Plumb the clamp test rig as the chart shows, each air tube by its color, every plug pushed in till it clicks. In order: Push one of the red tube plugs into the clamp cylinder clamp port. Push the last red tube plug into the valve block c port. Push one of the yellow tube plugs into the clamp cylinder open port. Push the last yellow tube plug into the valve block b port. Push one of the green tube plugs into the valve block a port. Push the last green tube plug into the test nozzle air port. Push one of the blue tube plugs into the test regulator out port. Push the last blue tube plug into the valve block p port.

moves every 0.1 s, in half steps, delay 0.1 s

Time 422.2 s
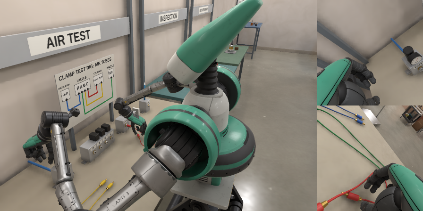C526 R472688547500600500600500503025t515527624i524567625m506567625r490540566l478539559e519602532 L400634416500600499591500459024t515473624i524434625m506434625r490459566l479461560e459624339

R500500500
hold
R500502500
R498510501
R498518501500498500500
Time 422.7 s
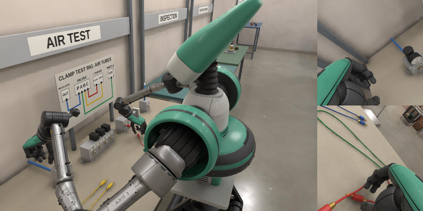C526 R472688548500600500600500503025t515527624i524567625m506567625r490540566l478539559e518602531 L400634416500600499591500459024t515473624i524434625m506434625r490459566l479461560e459624339

R498526501
R500528500
R501524502
R500516500
hold
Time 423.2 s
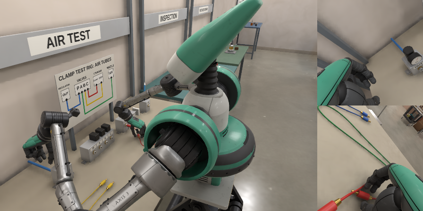C526 R472694548500600500600500503024t515527624i524566625m506567625r490540566l478539559e516606529 L400634416500600499591500459024t515473624i524434625m506434625r490459566l479461560e459624339

hold
hold
R500500500500500500500
Ri499501501
hold
hold
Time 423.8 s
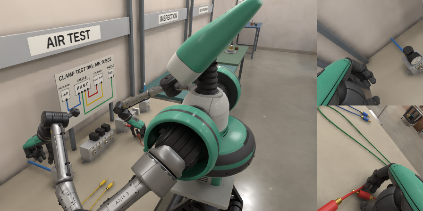C526 R472694548501600501600499504024t515527624i523566626m506567625r490540566l478539559e516606529 L400634416500600499591500459024t515473624i524434625m506434625r490459566l479461560e459624339

R500502500
R500500500500500500500
Ri500502500
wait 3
Rt500494500i500508500m500506500
R502504499t500488500i500516500m500511500
R502508499498500501500i500518500
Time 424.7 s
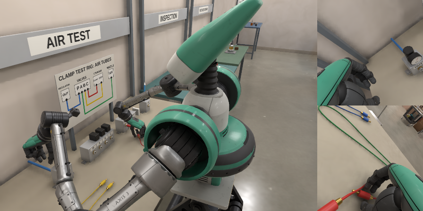C526 R472694548501600501600499504026t515526624i523567625m506568625r490540566l478539559e516606529 L400634416500600499591500459024t515473624i524434625m506434625r490459566l479461560e459624339

Ri500517500m500507500
Ri500517500
Ri500517500
hold
Ri500516501
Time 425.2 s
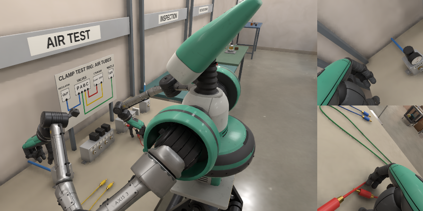C526 R471695548500600500600500504047t515515624i524576624m506579625r490540566l478539559e516606528 L400634416500600499591500459024t515473624i524434625m506434625r490459566l479461560e459624339

hold
Ri500516501
R508506499
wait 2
Ri499515501
hold
Ri499516501
hold
R511508500
R515508500
R517508499
hold
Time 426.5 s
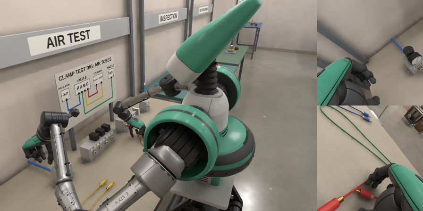C526 R471694548500600501600500504048t515515624i524576626m506579625r490540566l478539559e517605529 L400634416500600499591500459024t515473624i524434625m506434625r490459566l479461560e459624339

Ri500519499
hold
Ri500520499
Ri500520499
Ri499521499
Rt500502500i500509501m500498500
Rt500505501i500499501m500496501
Rt500505500i500497500m500496500
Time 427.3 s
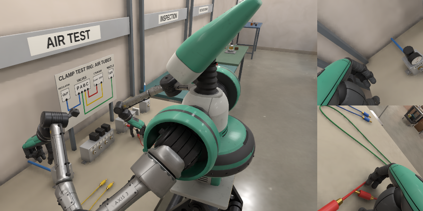C526 R472694548500600501600500504044t515517624i524574625m506577625r490540566l478539559e517605529 L400634416500600499591500459024t515473624i524434625m506434625r490459566l479461560e459624339

Rt500504500i500496500m500495500
R505508498498502501500t500505500i500497501m500495500
Rm500495500
R501506497t500504500i500498501m500495500
Rt500504500i500497501m500495500
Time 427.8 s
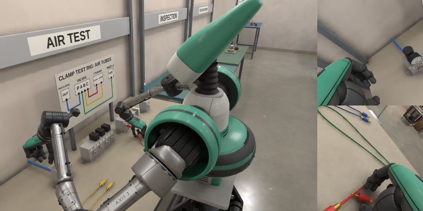C526 R473695548500600501600500503029t515523624i524566625m506570625r490540566l478539559e517606530 L401634416500600499591500459024t515473624i524434625m506434625r490459566l479461560e459624339

Rt500505500i500496500m500495500
Ri499496500m500495500
Rt500505500i499494500m500495500
Rt500505500m500495500
Rt500505500i499500500m500495500
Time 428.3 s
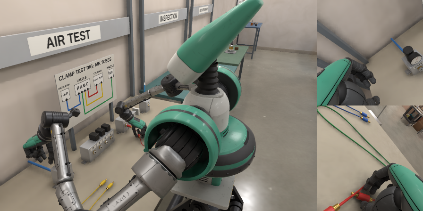C526 R474694548501600501600499503019t515529624i524563626m506563625r490540566l478539559e517606530 L401634416500600499591500459024t515473624i524434625m506434625r490459566l479461560e459624339

Rt500505500m500495500
Rt500505500m500495500
Rt500501500m500497500
Rt500505498i500495499m500497498
Rt500510496i499492498m500495497r500500498l500500498
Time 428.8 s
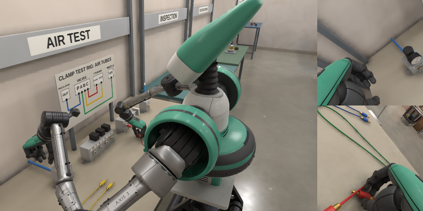C526 R473694548501600501600499503013t515533625i524564626m506558626r490540566l478539559e517605530 L401634416500600499591500459024t515473624i524434625m506434625r490459566l479461560e459624339

R497506497t501514496i499490498m500493497r500500497l501500497
R497496497t501513496
R496482495r500500497l501501497
R496456491500492500500r500500497
R497430484500482500500t500505499i499496499m500497499l500500498
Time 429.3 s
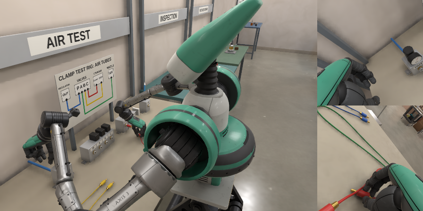C526 R473690547500600500600499505005t516538623i524560625m506556625r490540561l479540555e519603531 L400634416500600499591500459024t515473624i524434625m506434625r490459566l479461560e459624339

R494430461500462500500t500504499i499497499r500500497l500500498
R488450440500444500500i499496499r500501498l500501498
R485474421500434500500t500506499l500501499
R481492414500432500500
R477504409499432498500r500501501l500500501
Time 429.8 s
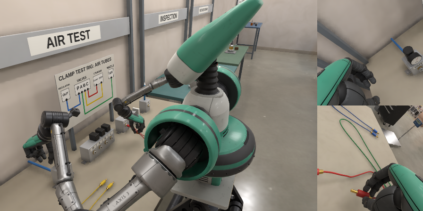C526 R470679531500600500586500551006t516537624i524559626m506556626r490541559l479541553e521595534 L400634416500600499591500459024t515473624i524434625m506434625r490459566l479461560e459624339

R473508409499434498500t500507498i499495499m500495498
R458516436500450500500t500509497i499494498r500501500
R446526472500468500500t500510496m500494497r499501499l500500499
R451526498500484500500t501511496i499493498m499493497r499501498
R464518507t501512496i499493498r500501498l500501498
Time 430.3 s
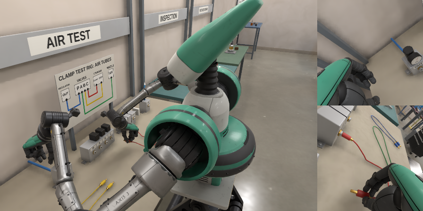C526 R459684518501600500560499580005t516538624i524559625m507556626r490542559l478541553e511597527 L400634416500600499591500459024t515473624i524434625m506434625r490459566l479461560e459624339

R482508508t500507498i499495499m499495498
Rm500496498r500499500l501500500
hold
hold
R518512492
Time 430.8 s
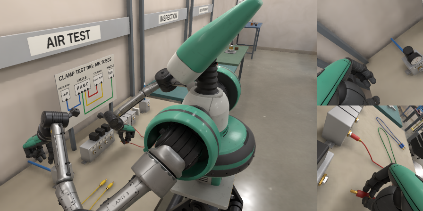C526 R456685519500600500560500580005t515537624i524558626m506555626r490542558l479541553e510597526 L400634416500600499591500459024t515473624i524434625m506434625r490459566l479461560e459624339

R534526483
R536538482
R524540489
R514528496
R505512498
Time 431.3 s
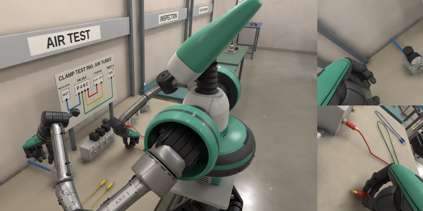C526 R463694516500600501560500580005t515537624i524558626m506555626r490542558l479541553e512601526 L400634416500600499591500459024t515473624i524434625m506434625r490459566l479461560e459624339

hold
Rr500500501l500500501
hold
Rt500503499i500498499m500499499r500500502l501500502
Rt500496499i500504499m500506499r500500503l500500503
Rt500491500i500507499m500510499r500500504l501498505
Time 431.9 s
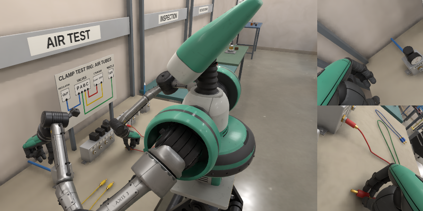C526 R463694516500600500560500580007t515536624i524559625m506557626r490542560l479541555e512601526 L400634416500600499591500459024t515473624i524434625m506434625r490459566l479461560e459624339

Rt500490500i500508500m500510499r500500504
Rr500500502
Rt500497500i500502500m500502500r500500502l500500502
hold
R500496500r500499501
R500486500r500499501
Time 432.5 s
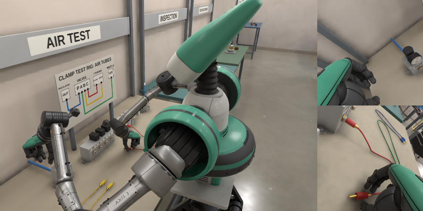C526 R463694516500600500560500580025t515527624i524566625m506566625r490542565l479539559e512601526 L400634416500600499591500459024t515473624i524434625m506434625r490459566l479461560e459624339

R500476500
R498472501
R500476500
hold
R500496500
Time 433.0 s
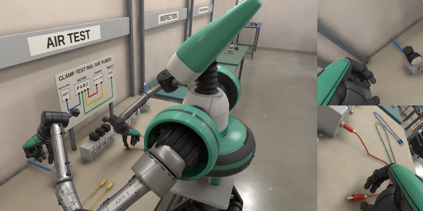C526 R463688516500600500560500580025t515527624i524566625m506566625r490541566l479539560e513598528 L400634416500600499591500459024t515473624i524434625m506434625r490459566l479461560e459624339

hold
hold
R501498502500490500500
R499498503500480500500
R499498503500466500500
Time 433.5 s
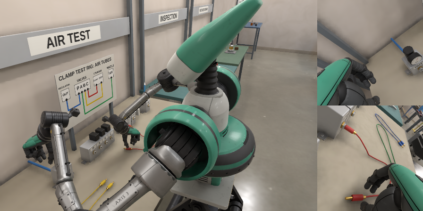C526 R463688516500600500554500584025t515527624i524566625m506566625r490541566l479539560e513598528 L400634416500600499591500459024t515473624i524434625m506434625r490459566l479461560e459624339

R499500503500456500500e509478511
R498500501500462500500
R498498501500474500500
R498498501500486500500
hold
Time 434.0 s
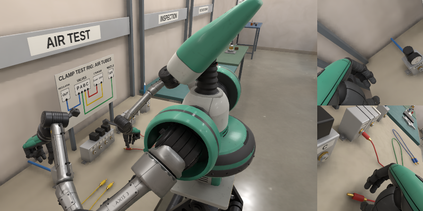C526 R462688517500600500529500596025t515527624i524566625m506566625r490541566l479539560e515594530 L400634416500600499591500459024t515473624i524434625m506434625r490459566l479461560e459624339

hold
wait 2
R502508499
R502520499
R502528499
R500528500
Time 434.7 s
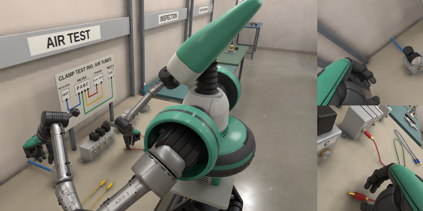C526 R463692517500600500529500596025t515527624i524566625m506566625r490541566l479539560e514596530 L400634416500600499591500459024t515473624i524434625m506434625r490459566l479461560e459624339

R500524500
R500514500
R500506500500502500500
hold
hold
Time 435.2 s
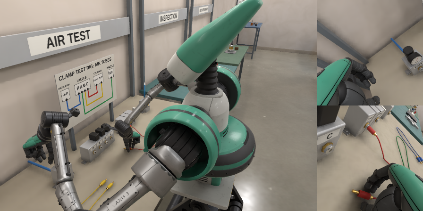C526 R462695517500600500530500596024t515527624i524566625m506566625r490541566l479539560e513598529 L400634416500600499591500459024t515473624i524434625m506434625r490459566l479461560e459624339

Rt500500501
Rt500501501i500499501m500498501
Rt500504500i500496500m500496500
Rt500505500m500496500
Rt500506500i500494500m500495500
Ri500495500m500495500
Rt501506500i500495500m500495500
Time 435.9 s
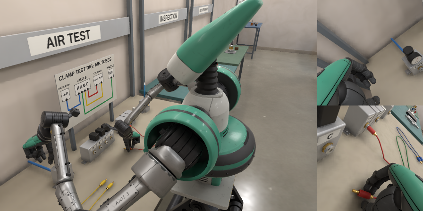C526 R462695516500600500530500596015t514530625i524561626m506560625r490541566l479539560e513598529 L400634416500600499591500459024t515473624i524434625m506434625r490459566l479461560e459624339

Rt501507499i500494500m500495500
Rt500507499i500495500m500495500
Rt500503499m500495500
Rt500504499m500499499
Rt501510497i499495498m500497498r500500499l500500499
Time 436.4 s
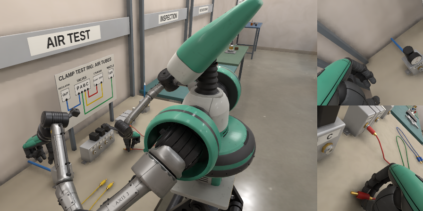C526 R462695517500600500530500596009t515532625i524556626m507555626r490541566l479539560e513598529 L400634416500600499591500459024t515473624i524434625m506434625r490459566l479461560e459624339

Rt501516495i498493497m499495497r500500497l501500497
R503502501t502518495i498492497m499493497
R503494501r500500497
R504480500r500500497l501500497
R507454497500508500500
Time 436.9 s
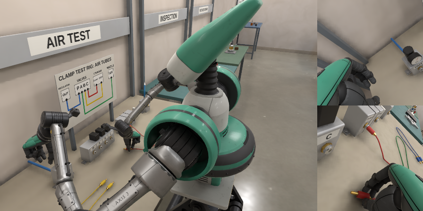C526 R463693517500600500530500595006t515535625i524557626m506554625r490540562l479539556e514597529 L400634416500600499591500459024t515473624i524434625m506434625r490459566l479461560e459624339

R508436494500518500500r500500497
R507440497500536500500r500501497l500500498
R502460499500548500500
R480490509499540498500
R459516516499524498500r499501498l500501498
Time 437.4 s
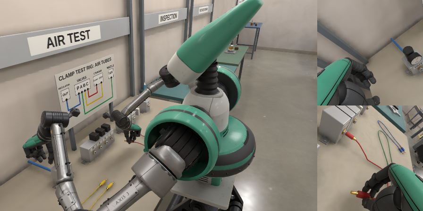C526 R463682517500600500556500583006t515535625i524557626m506554625r490541558l479539553e514594530 L401634416500600499591500459024t515473624i524434625m506434625r490459566l479461560e459624339

R460522518
R473514512
R487504506501500502500r500501499l500501499
R496500502
hold
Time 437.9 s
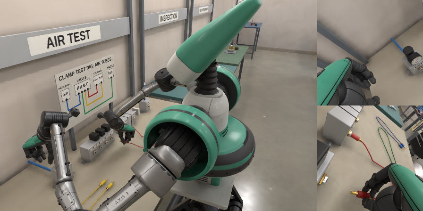C526 R456685519500600500560500580005t515535625i524557626m506554625r490542556l478541551e510597526 L400634416500600499591500459024t515473624i524434625m506434625r490459566l479461560e459624339

hold
hold
hold
hold
hold
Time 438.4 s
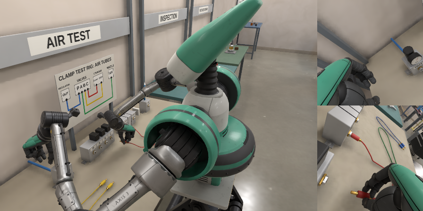C526 R456685519500600500560500580005t515535625i524557626m506554625r490542556l478541551e510597526 L400634416500600499591500459024t515473624i524434625m506434625r490459566l479461560e459624339

hold
R500500500
hold
hold
R491500504501502502500
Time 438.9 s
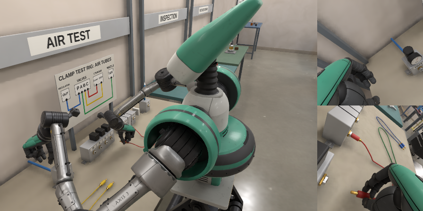C526 R456685520500600500560500580005t515536625i524557626m506554625r490542556l478541551e510597526 L400634416500600499591500459024t515473624i524434625m506434625r490459566l479461560e459624339

R481498511502506505500
R470498516503508507500
R464498518502506505500
R463500516502504504500
R469500514
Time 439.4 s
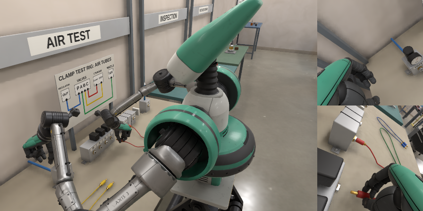C526 R449685523496600502564501577005t514536625i524557626m506554625r490542556l478541551e507598522 L400634416500600499591500459024t515473624i524434625m506434625r490459566l479461560e459624339

R476500511
R484498509
R489498505
R493498503
hold
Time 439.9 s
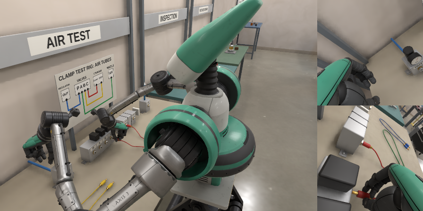C526 R445685525496600502564501577005t514536624i524557626m506554625r490542556l478541551e504599520 L401634416500600499591500459024t515473624i524434625m506434625r490459566l479461560e459624339

R495500502
hold
hold
R502498499
R507498497
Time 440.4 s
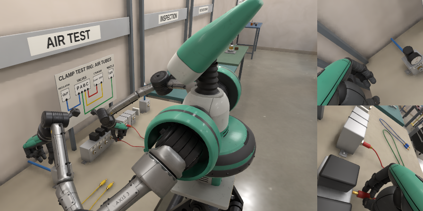C526 R445685525496600502564501577005t514536625i524557626m506554625r490542556l478541551e504599520 L401634416500600499591500459024t515473624i524434625m506434625r490459566l479461560e459624339

hold
R504498498
R497496499
R495498502
R493500503
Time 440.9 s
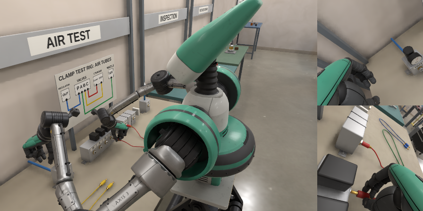C526 R445685525495600502564501577005t514536625i524557626m506553625r490542556l478541551e505599520 L400634416500600499591500459024t515473624i524434625m506434625r490459566l479461560e459624339

R493500503
hold
hold
hold
R495500502
R491500504
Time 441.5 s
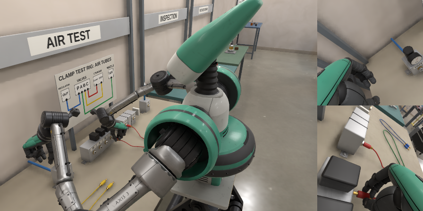C526 R444685525495600502564501577005t513536624i524557626m506554625r490542556l478541551e504599519 L400634416500600499591500459024t515473624i524434625m506434625r490459566l479461560e459624339

R486500504
R483500506
R480500505
R478498505
R476498506
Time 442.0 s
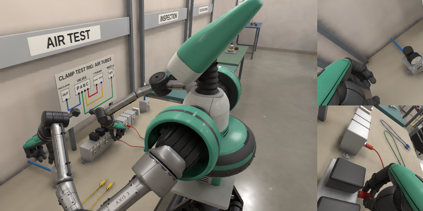C526 R442685526496600502564501577004t513537624i524557626m506555625r490542556l478541551e502600516 L401634416500600499591500459024t515473624i524434625m506434625r490459566l479461560e459624339

R476498506
R479498503
R481498502
R488500503
R497500503
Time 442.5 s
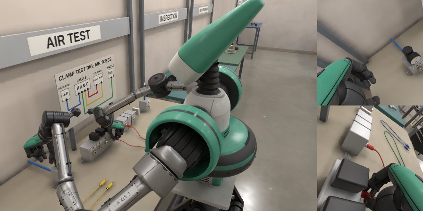C526 R441685526497600502564501577004t513538624i525559627m505556626r490542556l478541551e501601515 L401634416500600499591500459024t515473624i524434625m506434625r490459566l479461560e459624339

R503500503
R507502501
R506502499
hold
hold
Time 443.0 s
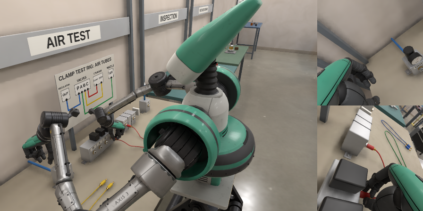C526 R441685526495600502564501577004t514537624i525558626m506555625r490542556l478541551e502600518 L400634416500600499591500459024t515473624i524434625m506434625r490459566l479461560e459624339

Rr500501500l500501500
Rt502508497i498494498m500498498r500500502l500500501
Rt502498499i499502499m500506500r500499504l501498505
Rt501492500i500509500m500511500r500499506
Rt501491501i500510500m500512501r500499504l501498507
Rt501492500i500508499m500512501
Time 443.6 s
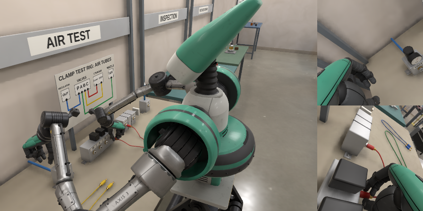C526 R442685526495600502564501577014t515532624i524562626m506561624r490542561l479539556e503600518 L400634416500600499591500459024t515473624i524434625m506434625r490459566l479461560e459624339

Rt500496500i499502499m500504500r500500502l500500503
Rt500499500r500500502
R502498499m500498500
R505488498r500500502
R513474494
